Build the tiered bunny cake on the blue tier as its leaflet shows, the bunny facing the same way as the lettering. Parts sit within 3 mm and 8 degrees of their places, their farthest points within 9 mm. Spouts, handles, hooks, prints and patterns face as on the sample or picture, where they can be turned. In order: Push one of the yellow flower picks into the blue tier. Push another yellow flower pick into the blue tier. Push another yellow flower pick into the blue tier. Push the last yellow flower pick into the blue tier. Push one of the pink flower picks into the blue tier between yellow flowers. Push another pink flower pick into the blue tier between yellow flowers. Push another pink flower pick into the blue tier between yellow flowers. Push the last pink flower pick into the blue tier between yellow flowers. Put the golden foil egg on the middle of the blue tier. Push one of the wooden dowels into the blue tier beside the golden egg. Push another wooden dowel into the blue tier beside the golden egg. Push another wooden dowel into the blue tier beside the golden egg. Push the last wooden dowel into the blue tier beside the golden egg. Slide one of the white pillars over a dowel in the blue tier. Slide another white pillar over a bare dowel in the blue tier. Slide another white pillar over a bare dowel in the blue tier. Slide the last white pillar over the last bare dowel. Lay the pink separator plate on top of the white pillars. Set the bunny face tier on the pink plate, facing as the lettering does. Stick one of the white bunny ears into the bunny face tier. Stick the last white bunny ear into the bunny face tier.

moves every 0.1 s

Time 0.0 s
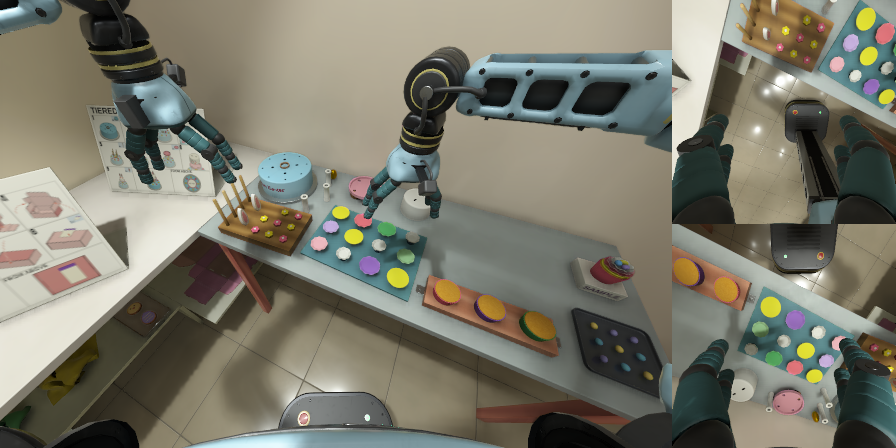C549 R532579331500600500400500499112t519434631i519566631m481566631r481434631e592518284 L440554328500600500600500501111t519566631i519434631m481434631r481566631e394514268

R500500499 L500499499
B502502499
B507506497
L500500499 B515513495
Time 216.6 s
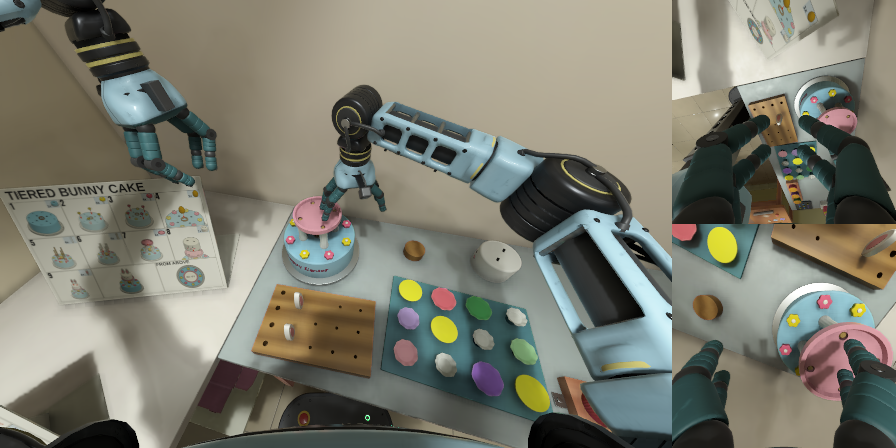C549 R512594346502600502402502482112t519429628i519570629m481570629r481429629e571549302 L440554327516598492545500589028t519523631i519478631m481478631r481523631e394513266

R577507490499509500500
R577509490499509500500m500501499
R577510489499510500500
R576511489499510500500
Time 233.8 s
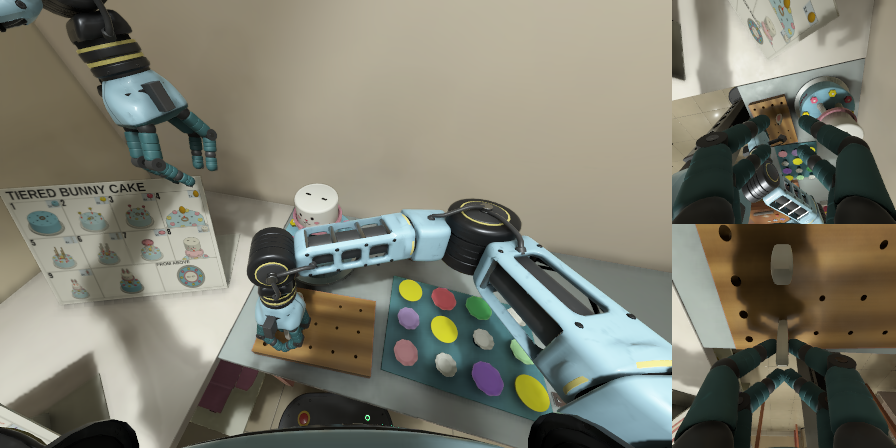C549 R474621282495597477598500481005t519488631i519509631m481506630r481495630e553567302 L440554327516598492545500589028t519523631i519478631m481478631r481523631e394513266

R503460505500504500500i500476487m500480488r500520488
R504453511501509499500t500515493m500480488r500520488
R506452518502515498500t500514494
R507455524502520498500
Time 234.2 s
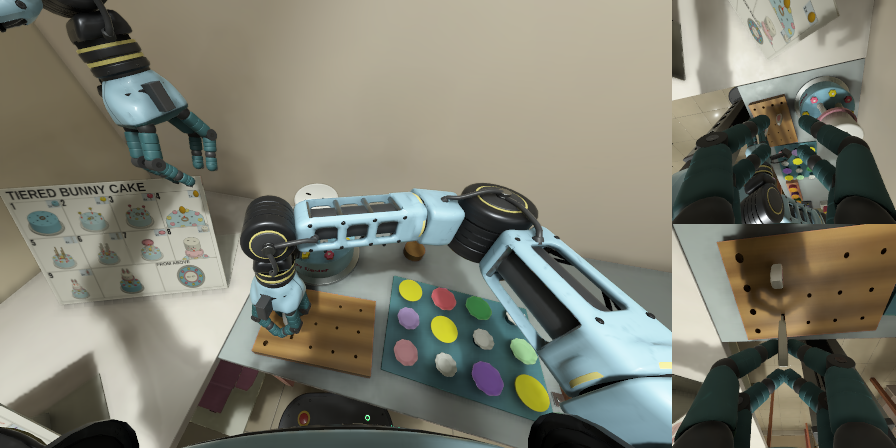C549 R475609285494597478597500474003t519490630i519508630m481505630r481495630e554560303 L440554327516598492545500589028t519523631i519478631m481478631r481523631e394513266

R508459528503523497500
R508463530503524497500
R508465530503524498500
R509468530502525498500
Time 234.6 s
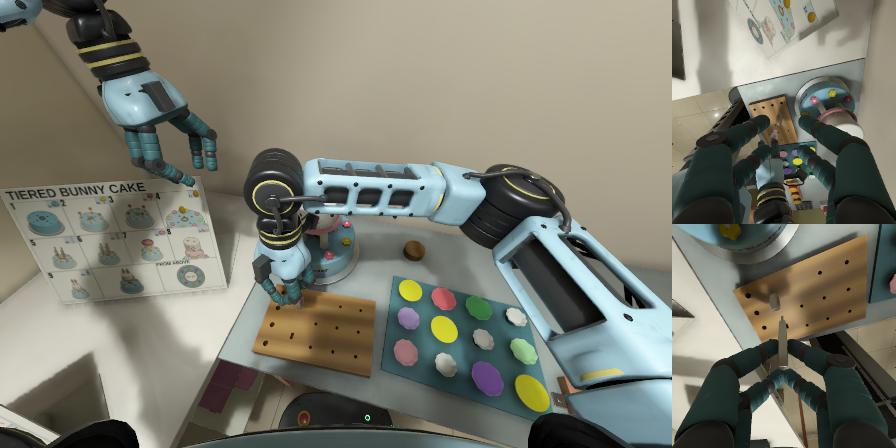C549 R477595295491598483585499447003t519490630i519508630m481505630r481495630e557553304 L440554327516598492545500589028t519523631i519478631m481478631r481523631e394513266

R509469530502525499500
R509471530502525499500
R508472531503525499500
R508473530502525500500
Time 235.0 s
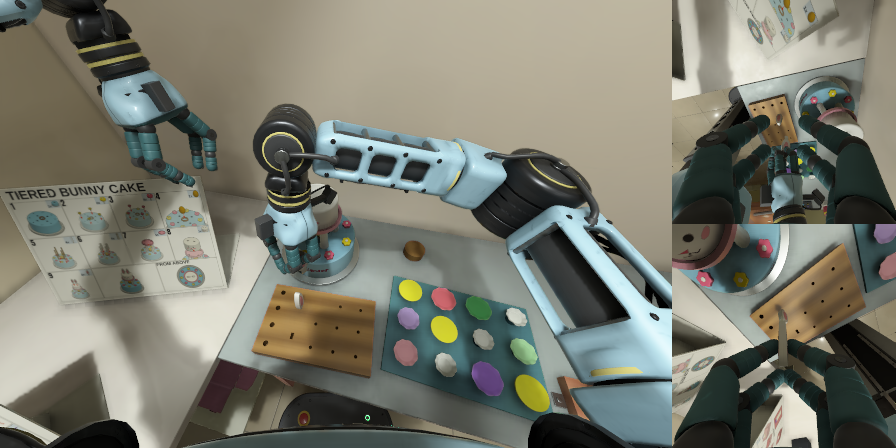C549 R479586306489599488567499426003t519490630i519508630m481505630r481495630e560548303 L440554327516598492545500589028t519523631i519478631m481478631r481523631e394513266

R508473530502525500500
R509474530502525500500
R509475530502525500500
R509476530502525501500
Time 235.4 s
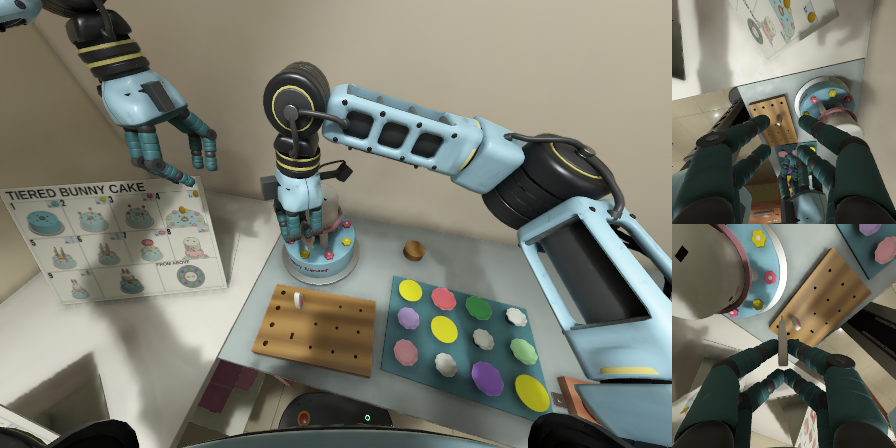C549 R482578316486599493544500410003t519490630i519508630m481505630r481495630e562543303 L440554327516598492545500589028t519523631i519478631m481478631r481523631e394513266

R508476530501525501500
R508477530501525502500
R509478530501525502500
R509479530501525502500
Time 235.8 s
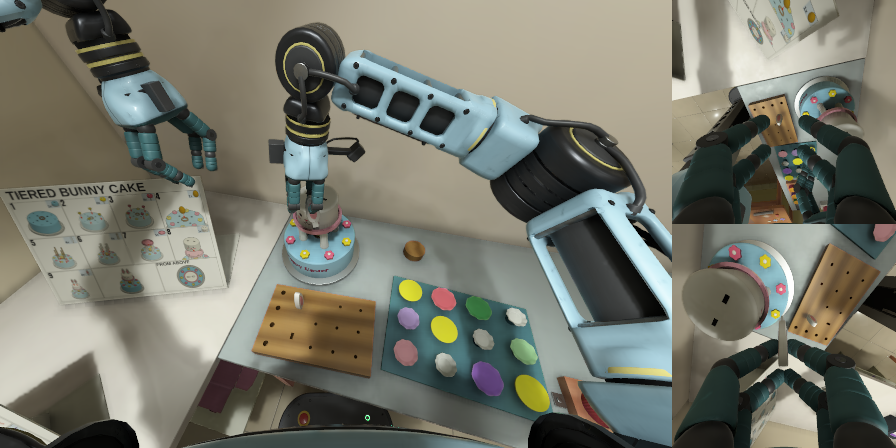C549 R484571326483599498518501402003t519490630i519508630m481505630r481495630e562539302 L440554327516598492545500589028t519523631i519478631m481478631r481523631e394513266

R509480530501525502500
R509481530501525503500
R508483530501525503500
R509484530501525504500
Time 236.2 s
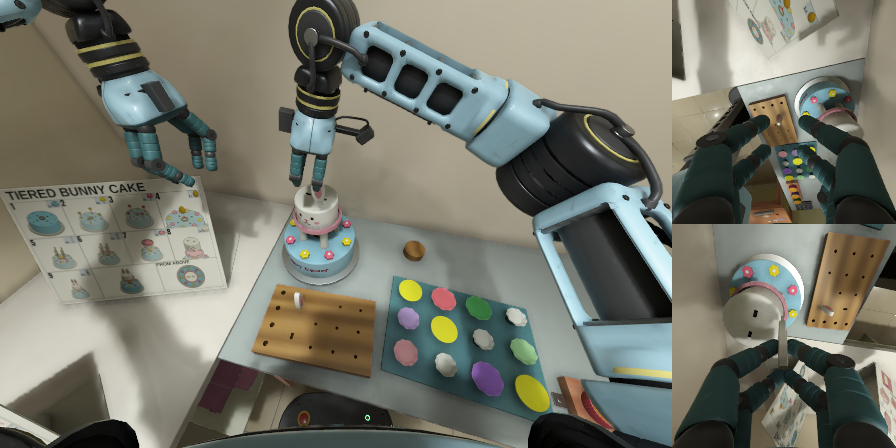C549 R486565336481598504490502401003t519490630i519508630m481505630r481495630e562536301 L440554327516598492545500589028t519523631i519478631m481478631r481523631e394513266

R509487530500525504500
R509491530500524504500
R507500526500521504500
R506506520500517503500
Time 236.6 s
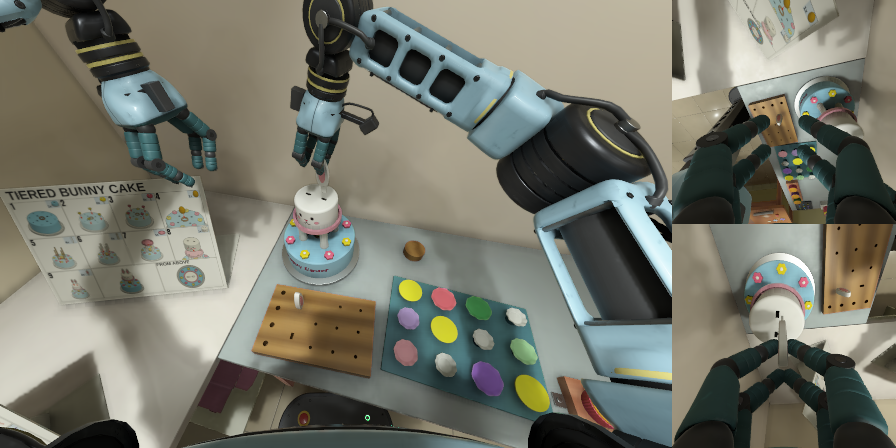C549 R488563346478597508465500406003t519490630i519508630m481505630r481495630e561534301 L440554327516598492545500589028t519523631i519478631m481478631r481523631e394513266

R504508512
hold
hold
hold
hold
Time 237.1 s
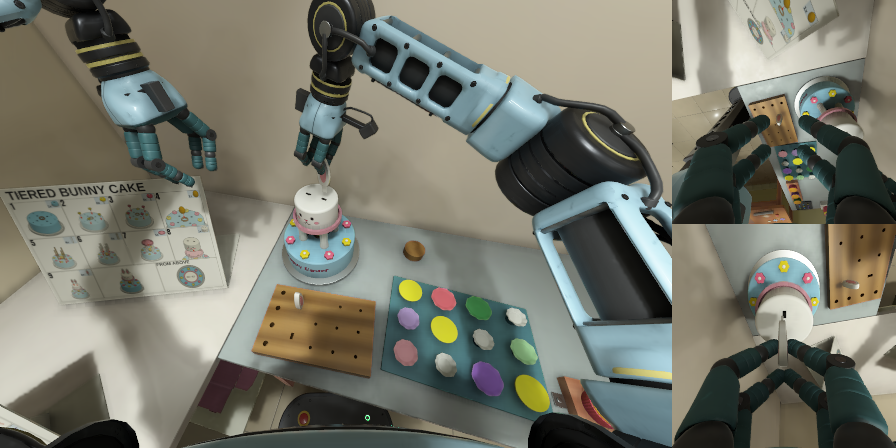C549 R489564348478597510459500409003t519490630i519508630m481505630r481495630e562535301 L440554327516598492545500589028t519523631i519478631m481478631r481523631e394513266

R500506498499501501500
R500511498498501501500
R500511498
hold
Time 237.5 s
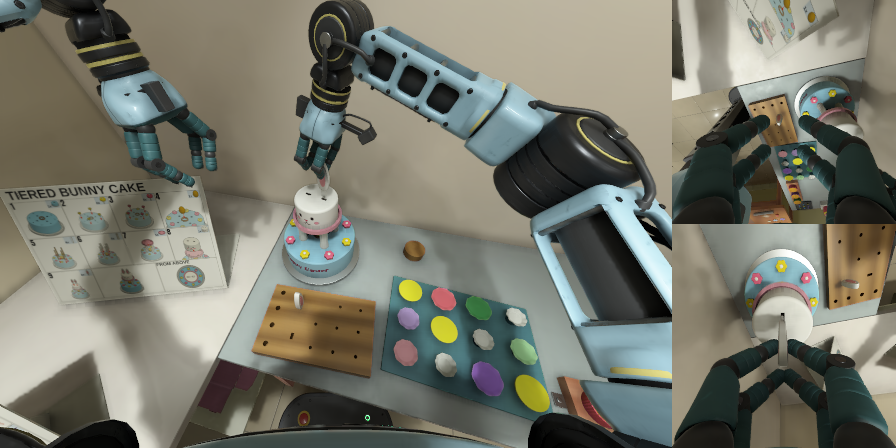C549 R489567348477597508458498409003t519490630i519508630m481505630r481495630e562536302 L440554327516598492545500589028t519523631i519478631m481478631r481523631e394513266

R501505498499500500500
R501506498
R501508498
R501509499
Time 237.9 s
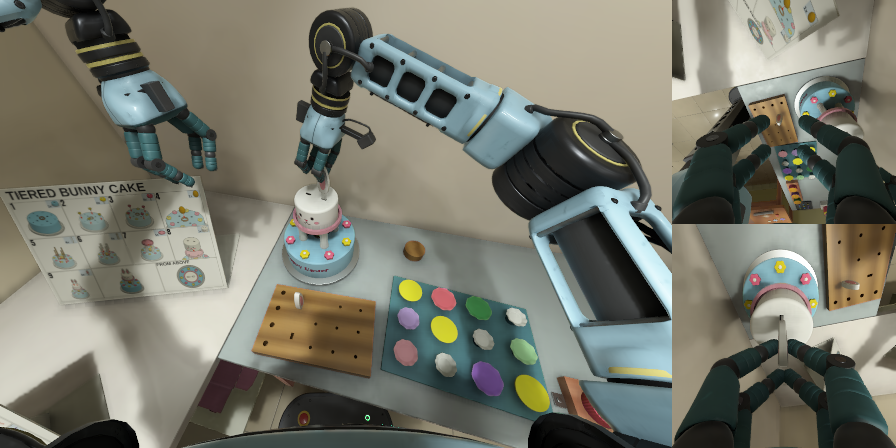C549 R489570348477597508458497409003t519490630i519508630m481505630r481495630e562537302 L440554327516598492545500589028t519523631i519478631m481478631r481523631e394513266

hold
hold
hold
hold
R502505499
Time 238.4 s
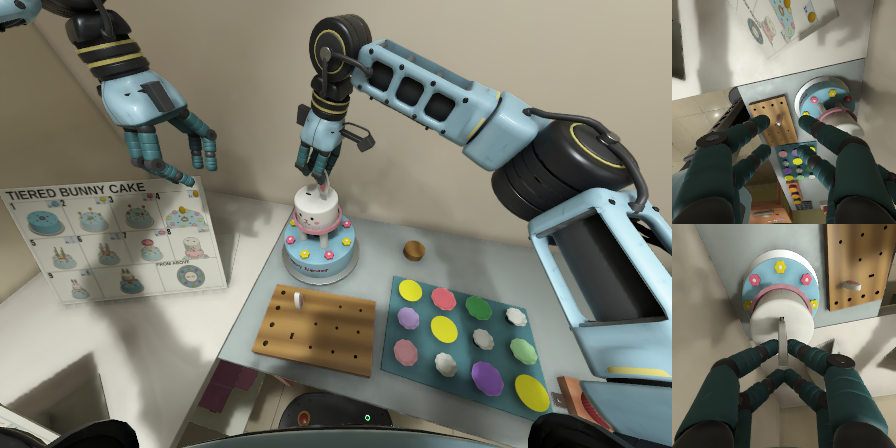C549 R489571348477597508458497409002t519490630i519508630m481505630r481495630e562538302 L440554327516598492545500589028t519523631i519478631m481478631r481523631e394513266

R501510499
R501514499
R501515499
R501512499
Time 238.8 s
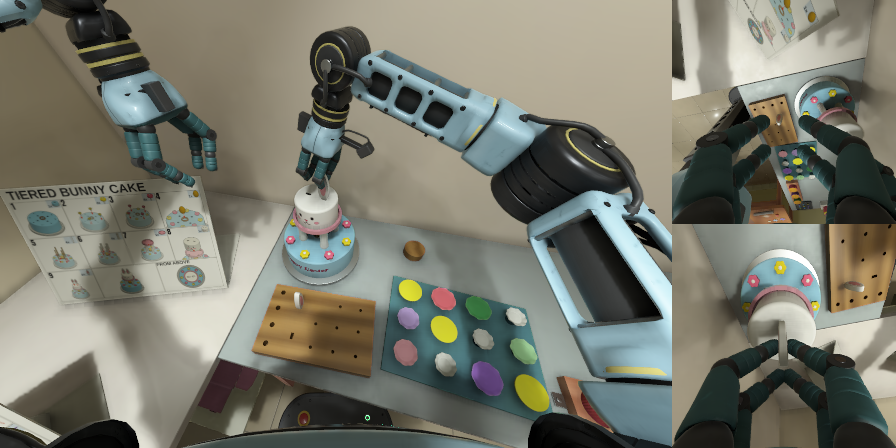C549 R489574348477597508458497409002t519490630i519508630m481505630r481495630e563540302 L440554327516598492545500589028t519523631i519478631m481478631r481523631e394513266

hold
hold
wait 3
Rt500507498i500488495m500489495r500511495
R501502499500501500500t500499500i500499500m500501500r500501500
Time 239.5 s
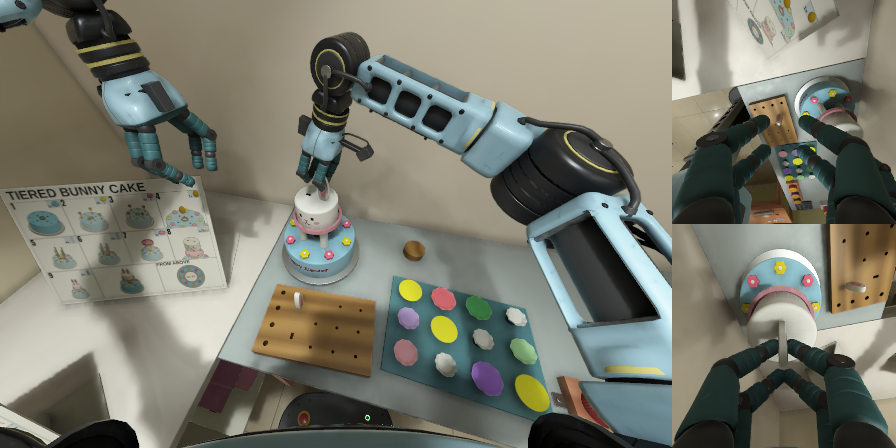C549 R489575348477597508458497409002t519490630i519508630m481505630r481495630e563540303 L440554327516598492545500589028t519523631i519478631m481478631r481523631e394513266

Rt500498500i500502500m500502500r500498500
Rt500496500i500504500m500504500r500496500
Rt500490500i500511500m500513500r500487500
R501498499t500485500i500516499m500515500r500484500
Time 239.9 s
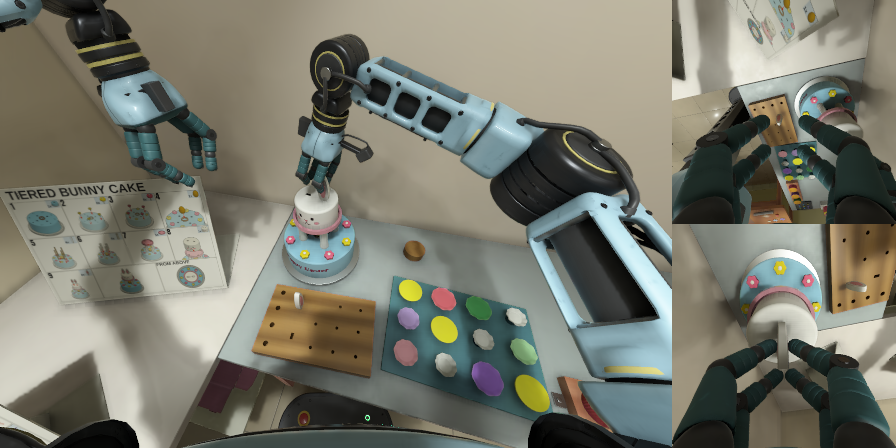C549 R489576348478597508457497410010t519486630i519512631m481509630r481492630e563541302 L440554327516598492545500589028t519523631i519478631m481478631r481523631e394513266

R502487498t500491500i500512500m500513500
R501474498501499500500t500497500i500506500m500508500r500492500
R501462495500496500500t500501501
R499457492500492499500
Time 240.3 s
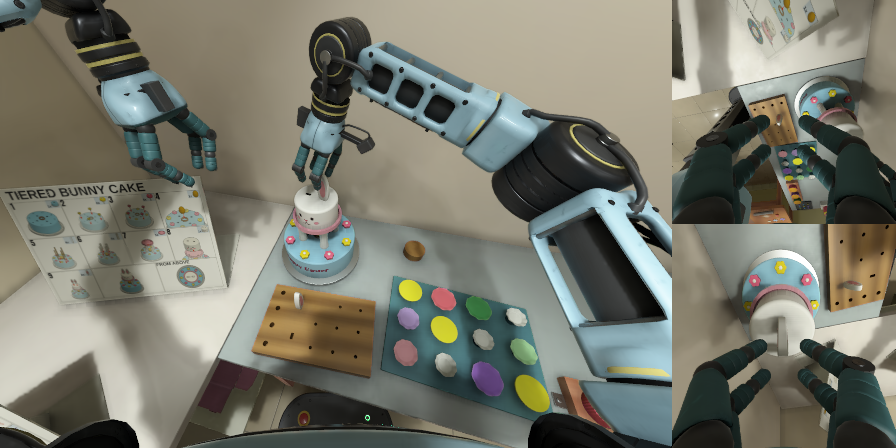C549 R489570347478597508458498409033t519475630i519524631m481524631r481477631e562538302 L440554327516598492545500589028t519523631i519478631m481478631r481523631e394513266

R498463486500486499500
R496475481500481498500
R496488478499477498500
R496497477499476497500
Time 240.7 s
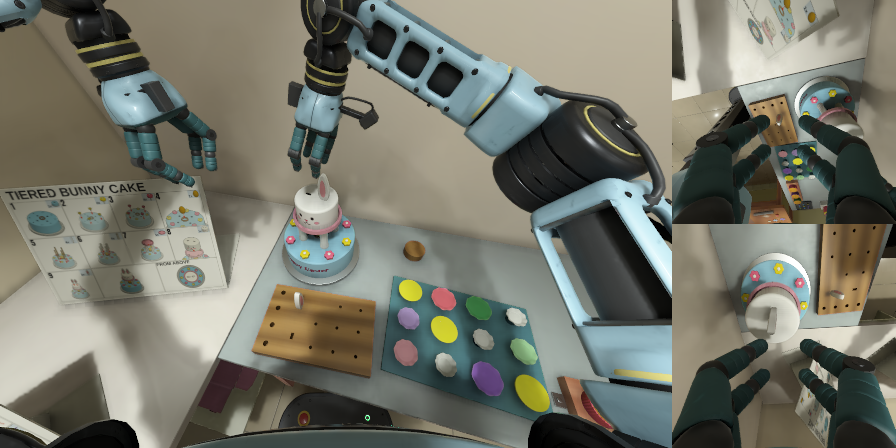C549 R488560343478598504475498403032t519476631i519524631m481524631r481476631e560533301 L440554327516598492545500589028t519523631i519478631m481478631r481523631e394513266

R496503477499476498500
R496507477499476498500
R496509477499475499500
R496511477498475499500
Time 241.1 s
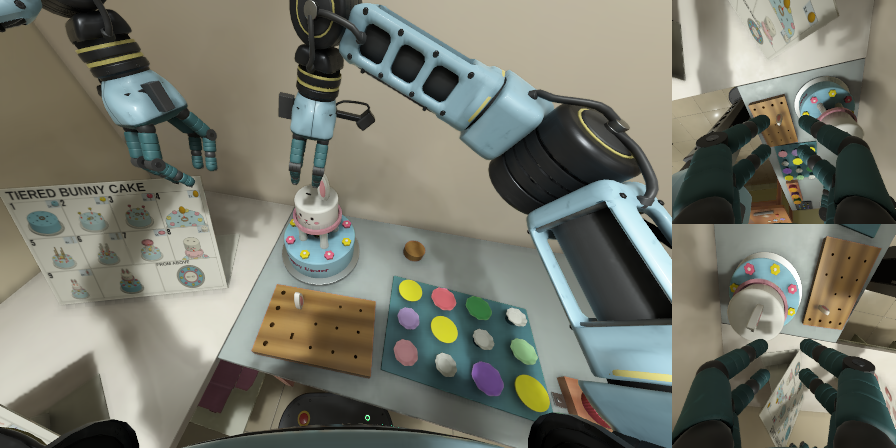C549 R486561337480598498498498400032t519476631i519524631m481524631r481476631e559534301 L440554327516598492545500589028t519523631i519478631m481478631r481523631e394513266

R496513476498475499500
R495515476498476500500
R495516477498476500500
R495517477498476501500
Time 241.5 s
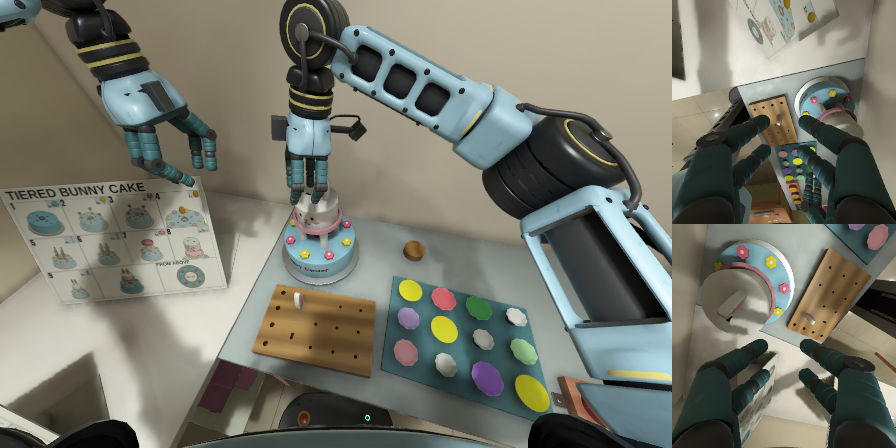C549 R484567328483598490529495404032t519476631i519524631m481524631r481476631e559538302 L440554327516598492545500589028t519523631i519478631m481478631r481523631e394513266

R496518477498475501500
R496520477498476502500
R496521477497476502500
R496522477497476502500
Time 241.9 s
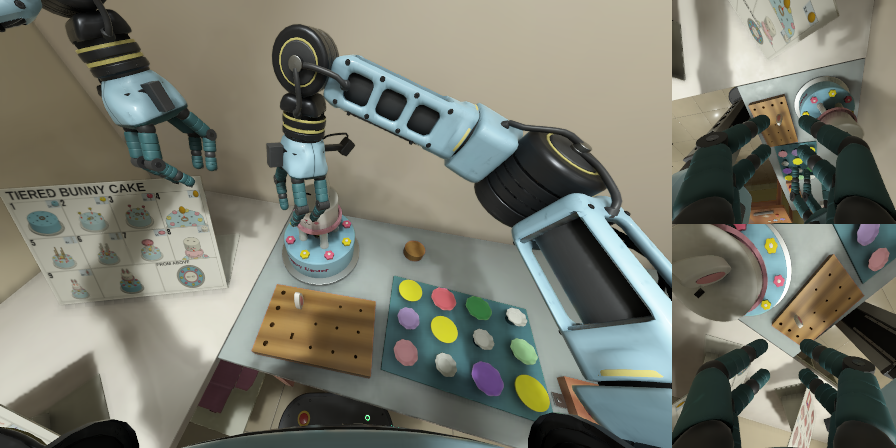C549 R482573321485597484553494416032t519476631i519524631m481524631r481476631e559542303 L440554327516598492545500589028t519523631i519478631m481478631r481523631e394513266

R496523477497476502500
R495525476497476503500
R495526477497476504500
R495527476497476504500
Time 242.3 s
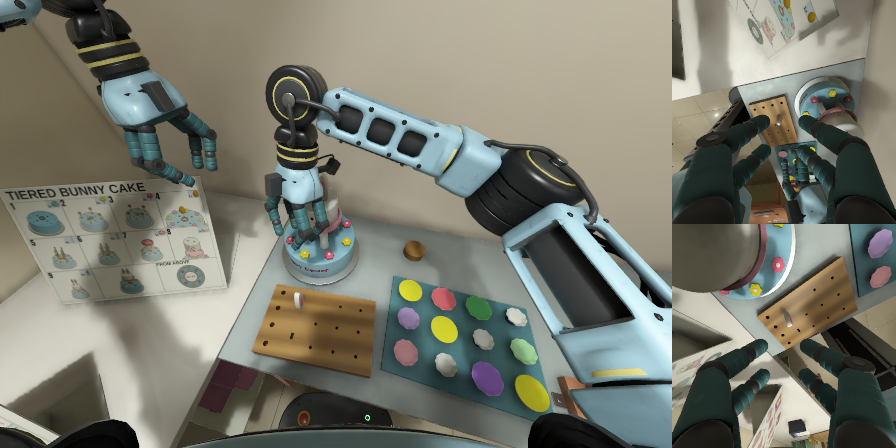C549 R480581314488596477574493433032t519476631i519524631m481524631r481476631e558547303 L440554327516598492545500589028t519523631i519478631m481478631r481523631e394513266

R496529477497476504500
R496531477497476504500
R496535477496477505500
R495538477496477505500
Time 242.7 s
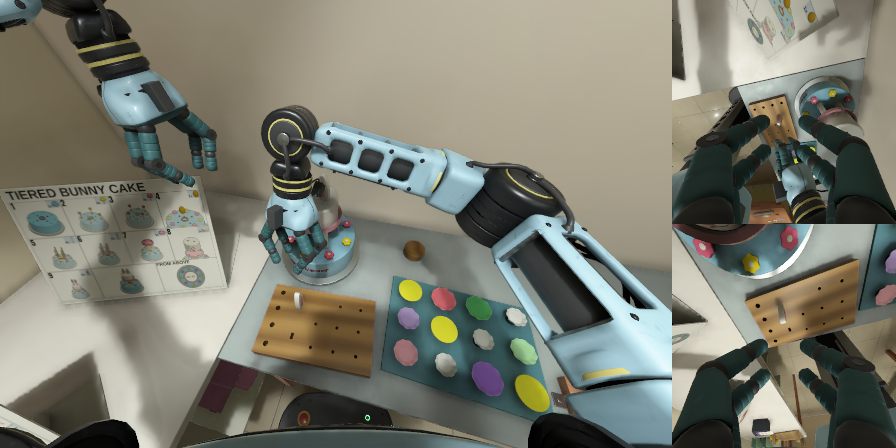C549 R479591307490595470589495455032t519476631i519524631m481524631r481476631e557554303 L440554327516598492545500589028t519523631i519478631m481478631r481523631e394513266

R496543478496478506500
R496547480497479506500
R497545484498484505500
R499539489499489503500
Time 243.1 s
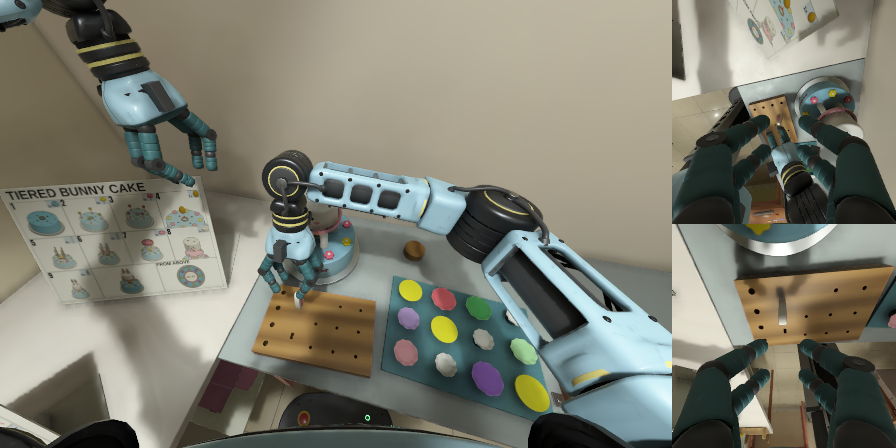C549 R477605300492593464597499477032t519476631i519524631m481524631r481476631e556562303 L440554327516598492545500589028t519523631i519478631m481478631r481523631e394513266

R500526494
hold
hold
hold
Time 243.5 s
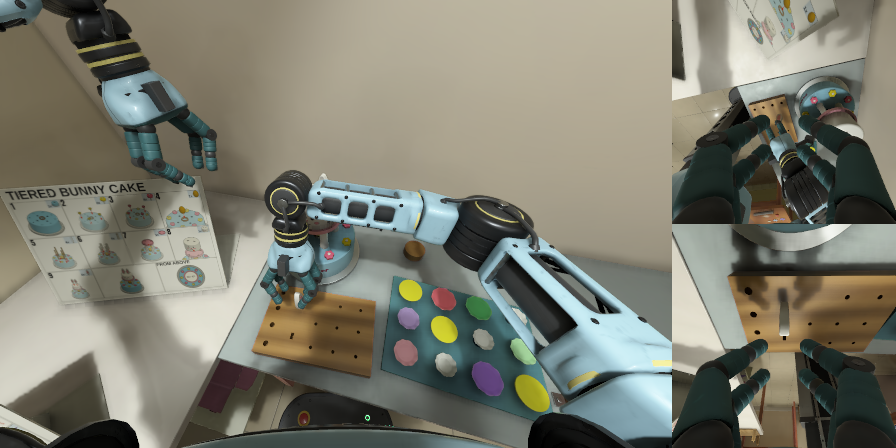C549 R477611299493593464598500482032t519476631i519524631m481524631r481476631e555565302 L440554327516598492545500589028t519523631i519478631m481478631r481523631e394513266

hold
R501509499t500505500i500496501m500496501r500504501
R502518498
R502525498t500505500i500496500m500495500r500504500
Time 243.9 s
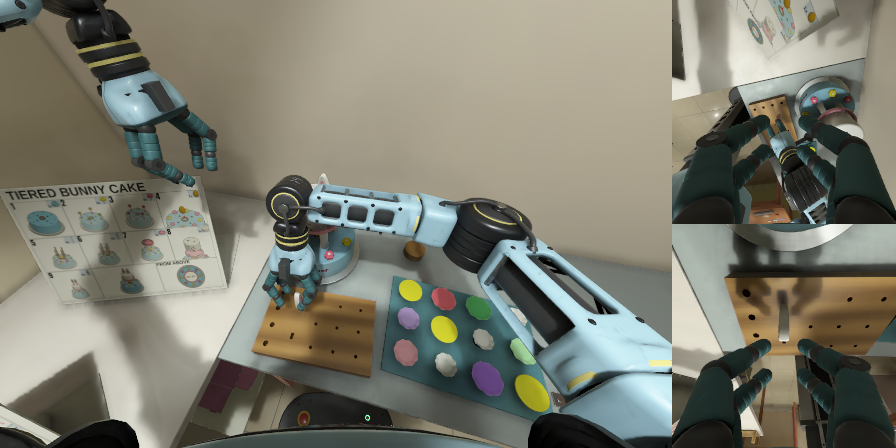C549 R477615299493593464598500482025t519480631i519521631m481521631r481479631e555566302 L440554327516598492545500589028t519523631i519478631m481478631r481523631e394513266

R501525499t500505500i500495500m500494500r500505500
R501521499t500505500i500494500m500494500r500506500
R501516499t500505500m500495500
Rt500505500i500495500m500494500r500505500
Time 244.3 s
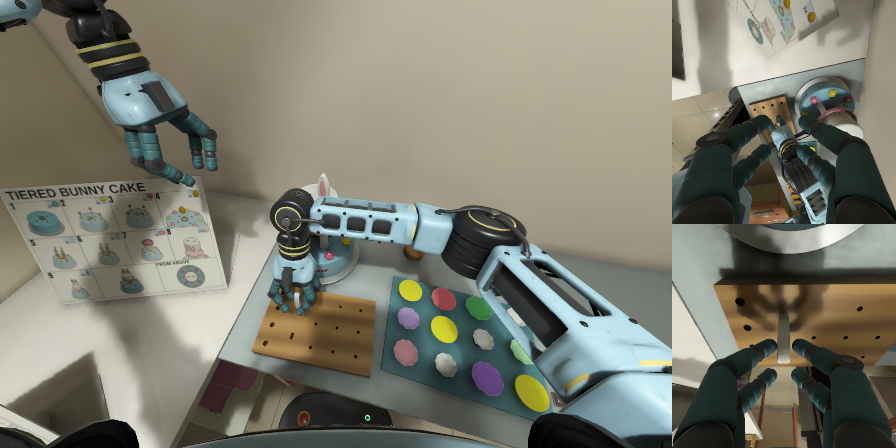C549 R477622299493593464598500482014t519486631i519516631m481515631r481485631e555569301 L440554327516598492545500589028t519523631i519478631m481478631r481523631e394513266

R501504499500500500500t500505500i500494500m500494500r500505500
Rt500505500i500494500m500494500r500505500
Rt500501500i500499500m500494500r500505500
R501500499m500494500r500505500
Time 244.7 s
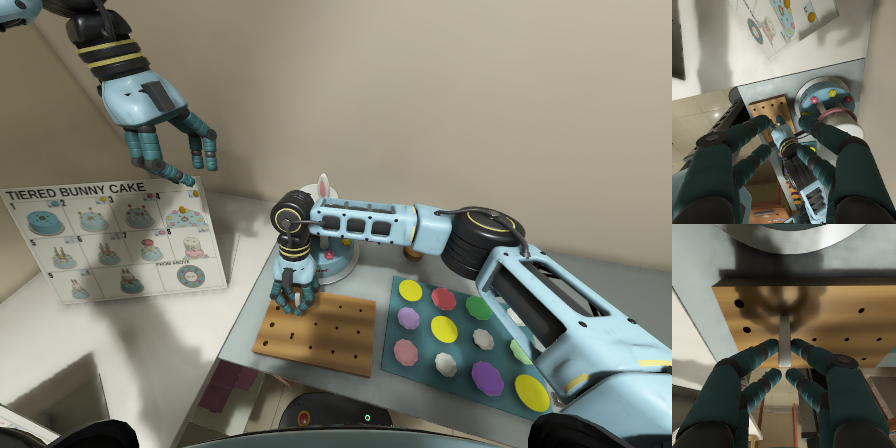C549 R477622299493593464598500482009t519488632i519514632m481508631r481490631e555570301 L440554327516598492545500589028t519523631i519478631m481478631r481523631e394513266

Rt500500499m500495500r500505500
Rt500503499i500496499m500498499r500502499
R501498499t500509497i500487495m500491495r500509495
R501487499t500514494i500479490m500482489r500518490
R501472500500501500500t500517492i500474486m500478486r500522487
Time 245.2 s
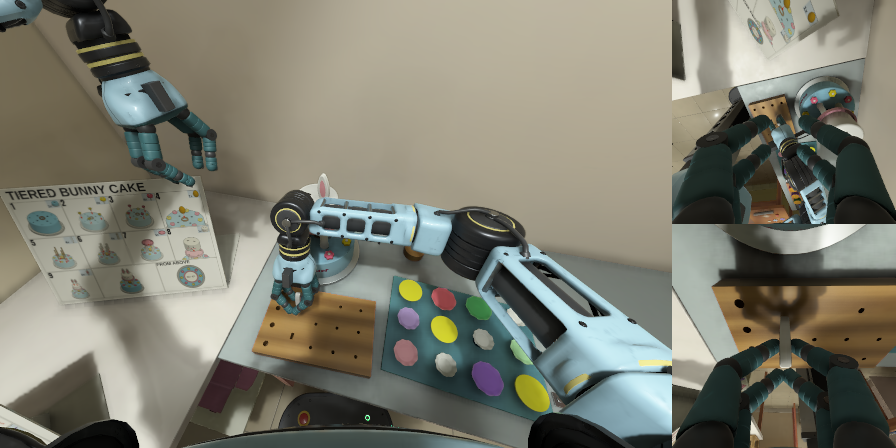C549 R477621299493593463598500482005t519491631i519512631m481505630r481494630e555570301 L440554327516598492545500589028t519523631i519478631m481478631r481523631e394513266

R501453503501504500500t500515492m500479487
R501440507502508499500i500476487
R502435513503514497500t500514493
R503437518503519496500e499471504
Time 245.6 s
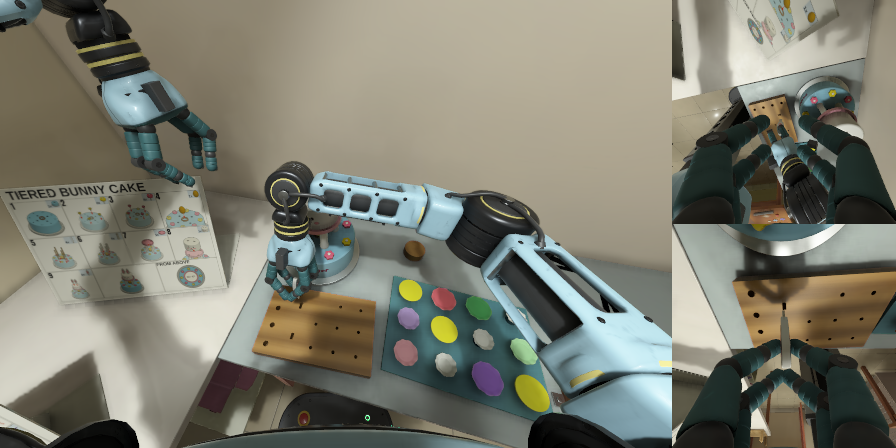C549 R477605301492594466597500475003t519492630i519511631m481504630r481494630e556562303 L440554327516598492545500589028t519523631i519478631m481478631r481523631e394513266

R503444521504523496500
R503452523504524497500
R503459523504525497500
R503463523504525498500
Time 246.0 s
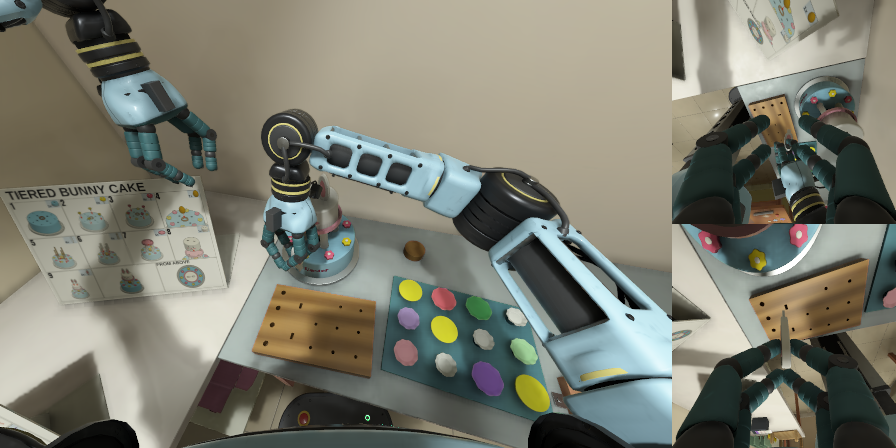C549 R478589309487595473587498451003t519492630i519511631m481504630r481494630e556553303 L440554327516598492545500589028t519523631i519478631m481478631r481523631e394513266

R503467523503525498500
R503469524503525498500
R502472524503525499500
R502474524503525499500
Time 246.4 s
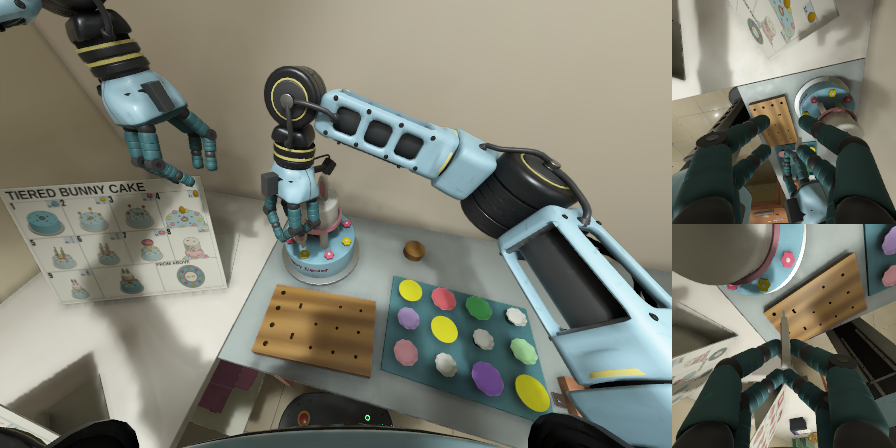C549 R478579317483596480570498429003t519492630i519511631m481504630r481494630e557547303 L440554327516598492545500589028t519523631i519478631m481478631r481523631e394513266

R502475524503525500500
R503476524503525500500
R503478523503525501500
R503480523502525501500
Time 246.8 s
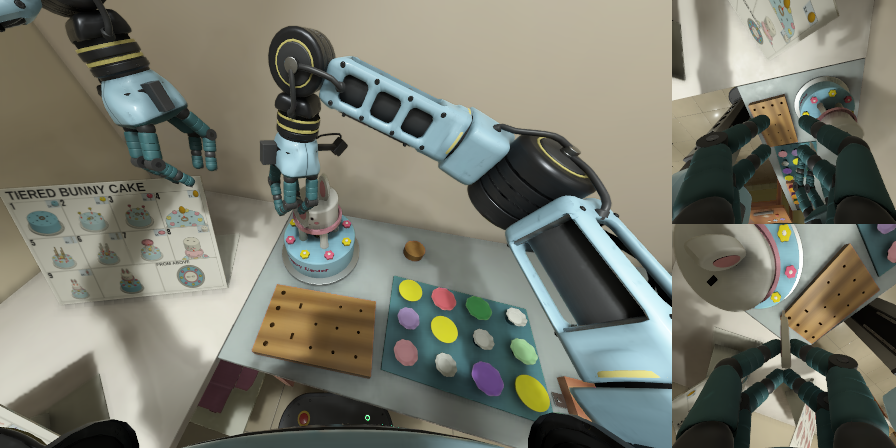C549 R478571325479597488548500412003t519492630i519511631m481504630r481494630e557542303 L440554327516598492545500589028t519523631i519478631m481478631r481523631e394513266

R503481523502526502500
R503482524502526502500
R503484524502526503500
R503485524501525503500
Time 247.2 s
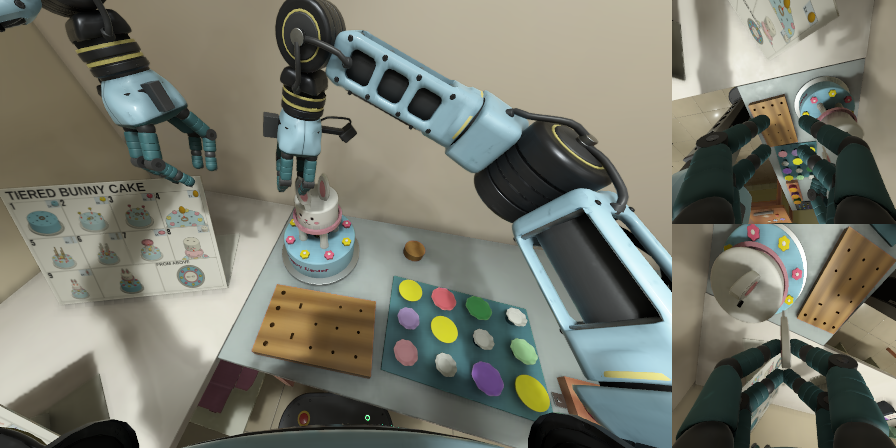C549 R479565333475597497521502402003t519492630i519511631m481504630r481494630e557538302 L440554327516598492545500589028t519523631i519478631m481478631r481523631e394513266

R503487524501525504500
R502488524501525504500
R502489524501525505500
R503491523500525505500
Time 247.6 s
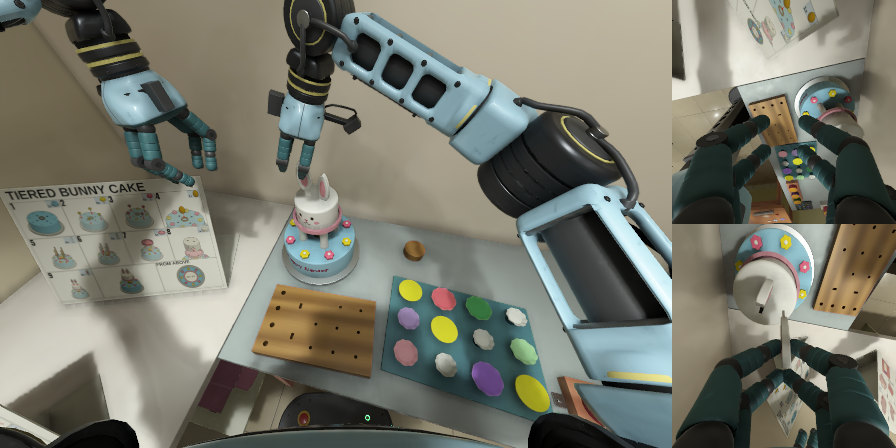C549 R479561341471596505493503400003t519492630i519511631m481504630r481494630e557536302 L440554327516598492545500589028t519523631i519478631m481478631r481523631e394513266

R503494523500525506500
R503499523500524506500
R502506520500521506500
R502512516500517505500
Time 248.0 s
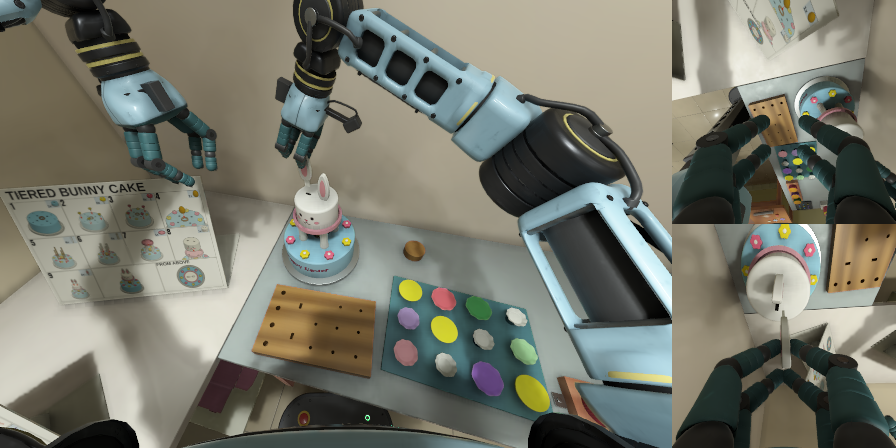C549 R479561349467594512467501406003t519492630i519511631m481504630r481494630e557536302 L440554327516598492545500589028t519523631i519478631m481478631r481523631e394513266

R502512510500511503500
hold
hold
hold
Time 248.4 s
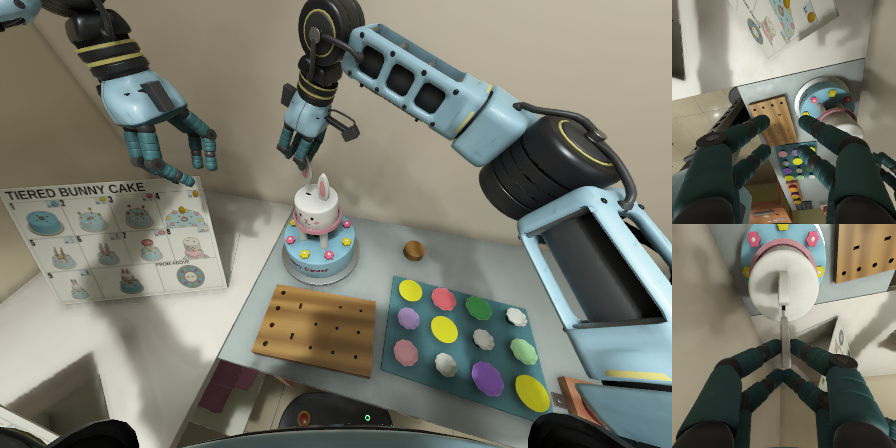C549 R480564352466593515458500409003t519492630i519511631m481504630r481494630e558537302 L440554327516598492545500589028t519523631i519478631m481478631r481523631e394513266

hold
R502506499499500502500
R503512500498500502500
R503515500497500502500
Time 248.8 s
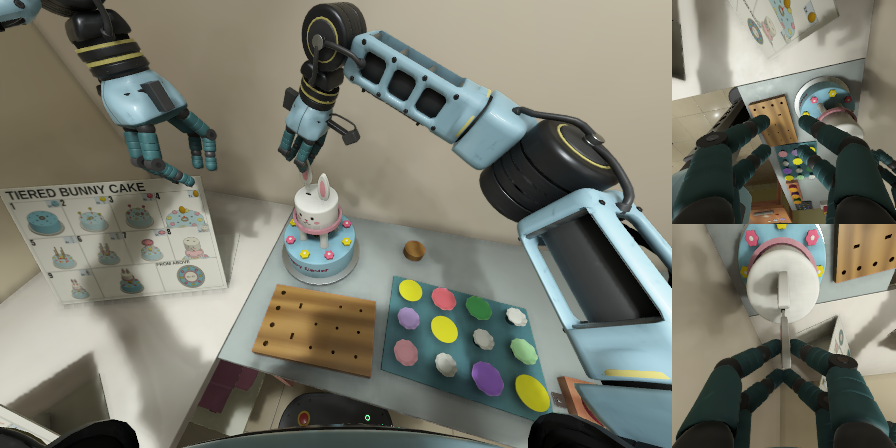C549 R480566352465592514458498409003t519492630i519511631m481504630r481494630e559538302 L440554327516598492545500589028t519523631i519478631m481478631r481523631e394513266

R502513500
R501511499
R501509498
R501506498
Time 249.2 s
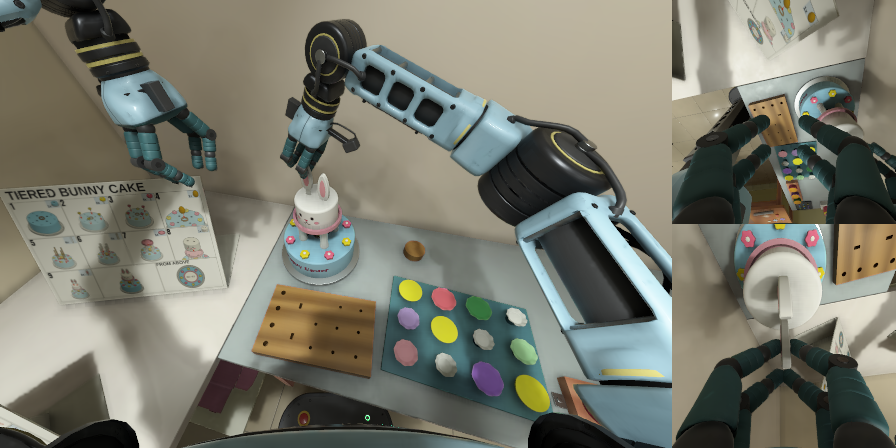C549 R480570352464593513458497409003t519492630i519511631m481504630r481494630e559541303 L440554327516598492545500589028t519523631i519478631m481478631r481523631e394513266

hold
hold
hold
R501506499
R501510499
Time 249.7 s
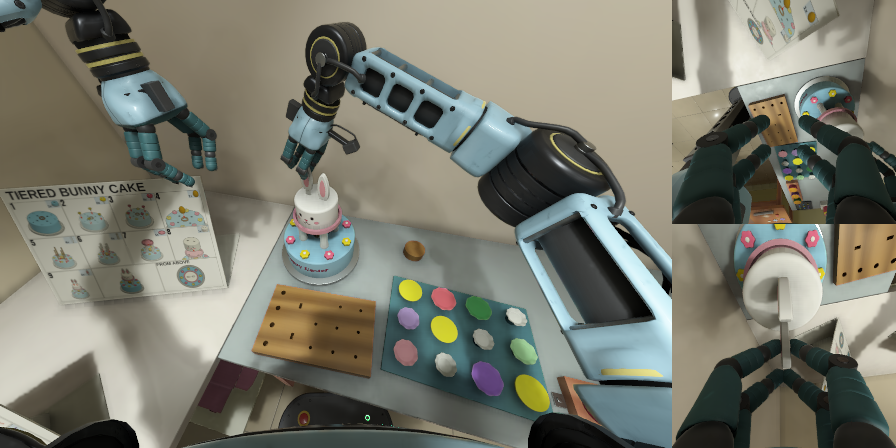C549 R480570353464593513458497409002t519492630i519511631m481504630r481494630e560541303 L440554327516598492545500589028t519523631i519478631m481478631r481523631e394513266

R501514499
R501515499t500513495i500476487
R501512499
R501508499
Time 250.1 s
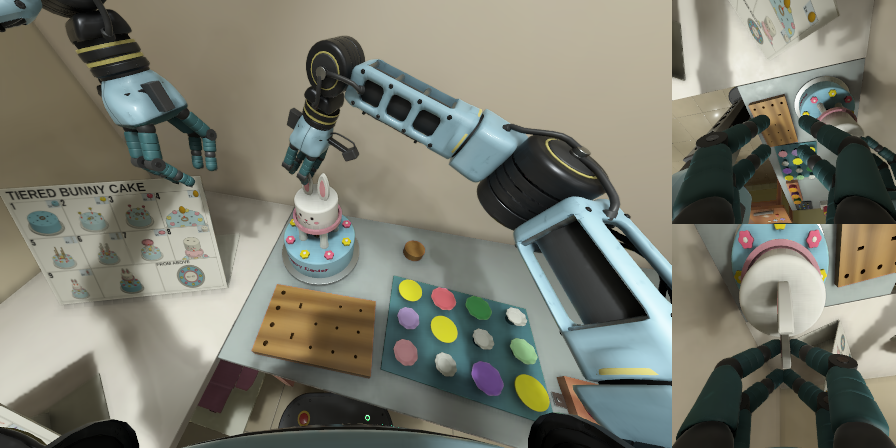C549 R480574353464593513458497409002t518492630i519510630m481504630r481494630e560543303 L440554327516598492545500589028t519523631i519478631m481478631r481523631e394513266

hold
hold
hold
hold
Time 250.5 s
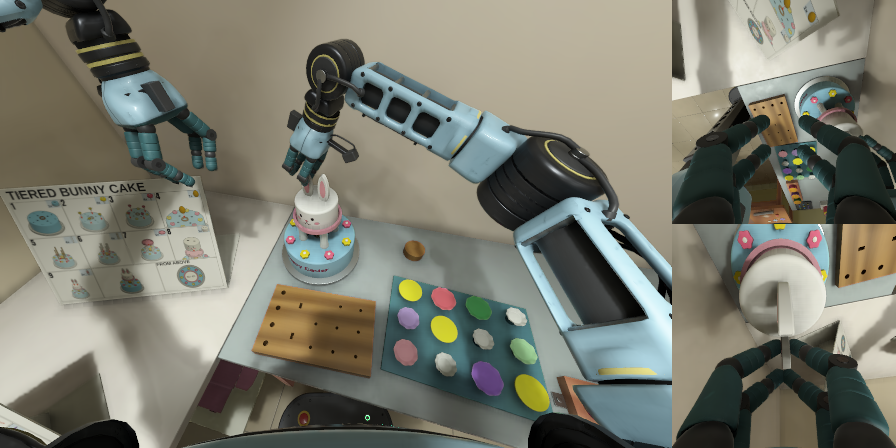C549 R480575353464593513458497409002t518492630i519510630m481504630r481494630e560543303 L440554327516598492545500589028t519523631i519478631m481478631r481523631e394513266

R501502499500501500500t500506497i500487494m500489494r500511494
Rt500500499i500499500m500501500r500501500
Rt500498500i500502500m500502500r500498500
Rt500496500i500504500m500504500r500496500
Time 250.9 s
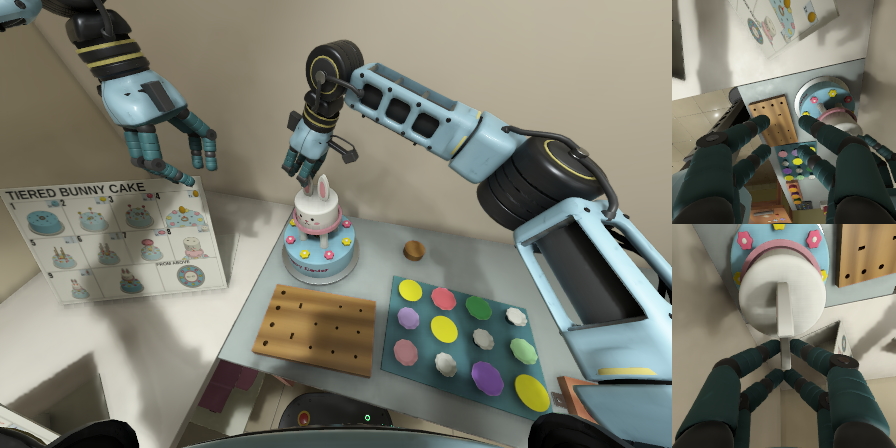C549 R480575352465593513457497410007t518490630i519513631m481507630r481492630e560543303 L440554327516598492545500589028t519523631i519478631m481478631r481523631e394513266

Rt500490500i500510500m500512500r500489500
R502498499t500475500i500525499m500524500r500477500
R502487499t500469501i500532500m500534501r500467501
R502475498t500465500i500537500m500539500r500462500
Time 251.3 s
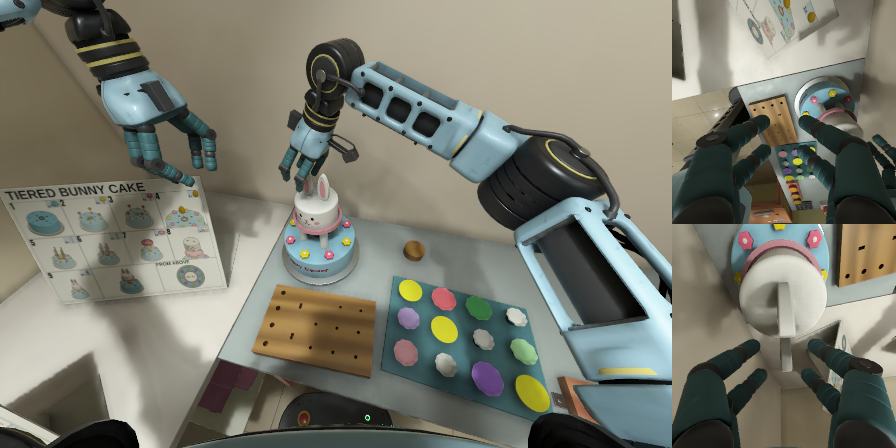C549 R480574352465593513457497410059t518462632i519538631m481533632r481467632e561543303 L440554327516598492545500589028t519523631i519478631m481478631r481523631e394513266

R501467494t500467500i500535499m500538500r500463500
R502464487i500523499m500527499r500473499
R503466470t500488499i500512499
R505469454
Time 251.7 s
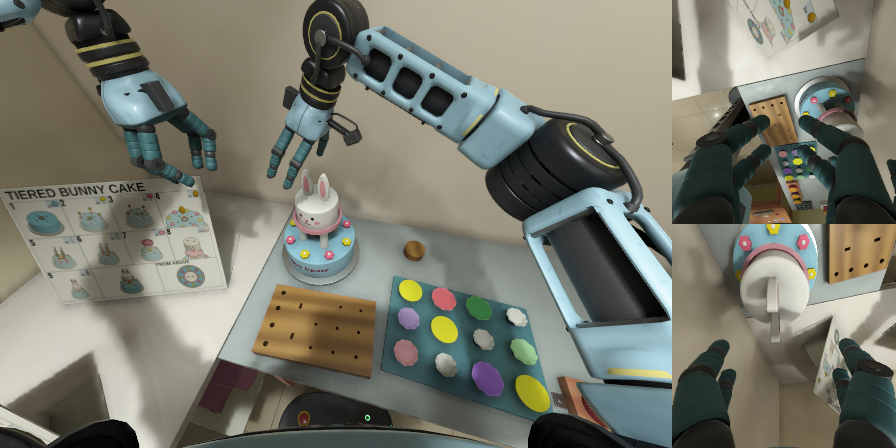C549 R480563348465593513457497410112t518435631i519566631m481565631r481435631e561538302 L440554327516598492545500589028t519523631i519478631m481478631r481523631e394513266

R507477440500499500500
R507485436
R506497444
R505506458
